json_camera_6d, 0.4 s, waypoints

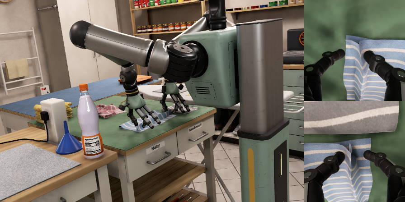R 93 48 1685, 0 99 14, 73 10 -67, 30, tips 0 -25 145, 23 102 129, 0 23 146, -23 103 129. L -56 105 1504, 20 92 32, -72 -8 68, 30, tips 0 25 145, 23 -102 130, 0 -23 147, -23 -103 129. Base. Camera 1347, -10 -97 -24
{"right": {"position": [0.093, 0.048, 1.685], "rotation": [0.679, -0.104, 0.726, 0.734, 0.097, -0.673], "gripper": 0.030, "thumb": [0.000, -0.025, 0.145], "index": [0.023, 0.102, 0.129], "middle": [0.000, 0.023, 0.146], "ring": [-0.023, 0.103, 0.129]}, "left": {"position": [-0.056, 0.105, 1.504], "rotation": [-0.660, 0.372, -0.653, -0.724, -0.083, 0.684], "gripper": 0.030, "thumb": [0.000, 0.025, 0.145], "index": [0.023, -0.102, 0.130], "middle": [0.000, -0.023, 0.147], "ring": [-0.023, -0.103, 0.129]}, "base": [0.000, 0.000, 0.000]}

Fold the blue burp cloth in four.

{"right": {"position": [0.088, 0.035, 1.679], "rotation": [0.675, -0.107, 0.730, 0.737, 0.074, -0.672], "gripper": 0.031, "thumb": [0.000, -0.025, 0.145], "index": [0.023, 0.102, 0.129], "middle": [0.000, 0.024, 0.146], "ring": [-0.023, 0.103, 0.129]}, "left": {"position": [-0.054, 0.091, 1.505], "rotation": [-0.657, 0.379, -0.652, -0.722, -0.067, 0.688], "gripper": 0.030, "thumb": [0.000, 0.025, 0.145], "index": [0.023, -0.103, 0.129], "middle": [0.000, -0.023, 0.147], "ring": [-0.023, -0.103, 0.129]}, "base": [0.000, 0.000, 0.000]}
